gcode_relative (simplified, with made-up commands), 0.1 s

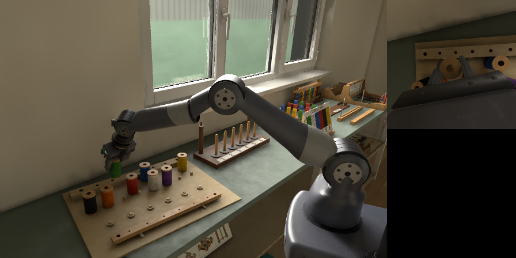R 801 65 123, 48 -16 -86, -30 -95 1, 41. Base. Camera 160 793 649, 37 -85 -38, -91 -40 1

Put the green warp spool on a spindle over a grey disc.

G91 G1 X-5.5 Y-16.9 Z15.8 A0.0 B0.0 C-2.1 S31.1
